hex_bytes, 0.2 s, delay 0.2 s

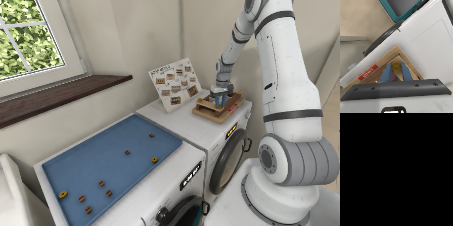R 256 465 770, 0 100 -1, -97 0 -23, 26. Base. Camera 1424, -4 54 84, 100 7 0

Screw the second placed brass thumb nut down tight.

8008008008028007F69F8800800800
